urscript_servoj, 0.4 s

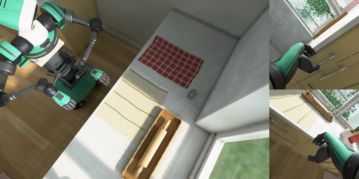R joints 91 64 -69 112 -114 80 -133, 542 -238 1029, 0 0 -100, 100 0 0, 50, tips 15 15 125, 21 79 125, 4 80 125, -12 80 122, -28 82 109. L joints 76 32 -95 106 -9 -76 97, 595 28 889, 61 0 -79, -79 -1 -61, 40, tips 15 -20 124, 21 -74 125, 4 -76 125, -12 -76 122, -27 -78 109. Torso joints 229. Base. Camera 1098 -254 2082, -22 29 -93, 83 55 -2
servoj([1.5916, 1.1094, -1.1994, 1.9619, -1.9979, 1.3933, -2.3137]) # right
rq_move(123) # right
set_thumb([0.015, 0.015, 0.125]) # right
set_index([0.021, 0.079, 0.125]) # right
set_middle([0.004, 0.080, 0.125]) # right
set_ring([-0.012, 0.080, 0.122]) # right
set_little([-0.028, 0.082, 0.109]) # right
servoj([1.3350, 0.5532, -1.6508, 1.8560, -0.1621, -1.3225, 1.6861]) # left
rq_move(148) # left
set_thumb([0.015, -0.020, 0.124]) # left
set_index([0.021, -0.074, 0.125]) # left
set_middle([0.004, -0.076, 0.125]) # left
set_ring([-0.012, -0.076, 0.122]) # left
set_little([-0.027, -0.078, 0.109]) # left
set_torso([0.229])
set_base([0.000, 0.000, 0.0000])

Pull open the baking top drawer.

servoj([1.5908, 1.1095, -1.1999, 1.9618, -1.9981, 1.3924, -2.3137]) # right
rq_move(122) # right
set_index([0.021, 0.080, 0.125]) # right
set_middle([0.004, 0.079, 0.125]) # right
servoj([1.2148, 0.4680, -1.7580, 1.6256, -0.5993, -1.3083, 1.9495]) # left
rq_move(149) # left
set_index([0.021, -0.075, 0.125]) # left
set_middle([0.004, -0.074, 0.125]) # left
set_ring([-0.012, -0.075, 0.122]) # left
set_little([-0.027, -0.077, 0.109]) # left
